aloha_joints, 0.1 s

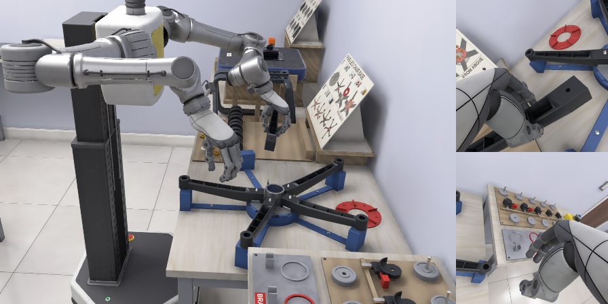R joints 107 137 -108 124 -110 65 -128, 362 -580 1092, 0 0 -100, 76 -64 0, 39, tips 14 23 134, 25 78 135, 7 79 136, -11 79 131. L joints 70 31 -80 123 43 -92 96, 531 -33 952, -13 4 -99, -98 14 14, 28, tips 15 -29 134, 24 -73 135, 6 -73 135, -12 -73 131. Torso joints 759. Base. Camera 380 -1512 1620, 0 89 -46, 100 2 4
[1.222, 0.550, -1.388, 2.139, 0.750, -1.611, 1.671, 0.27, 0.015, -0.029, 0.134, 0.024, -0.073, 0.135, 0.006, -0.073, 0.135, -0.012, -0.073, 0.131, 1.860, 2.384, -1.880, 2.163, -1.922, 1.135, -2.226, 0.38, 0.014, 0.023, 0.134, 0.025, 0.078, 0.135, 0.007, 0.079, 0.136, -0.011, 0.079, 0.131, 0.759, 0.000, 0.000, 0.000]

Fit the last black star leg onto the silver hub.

[1.262, 0.367, -1.378, 2.031, 0.810, -1.767, 1.882, 0.12, 0.017, -0.066, 0.119, 0.022, -0.051, 0.127, 0.006, -0.061, 0.131, -0.012, -0.068, 0.130, 1.860, 2.386, -1.880, 2.163, -1.921, 1.135, -2.226, 0.38, 0.014, 0.023, 0.134, 0.025, 0.079, 0.135, 0.007, 0.078, 0.136, -0.011, 0.079, 0.131, 0.759, 0.000, 0.000, 0.000]
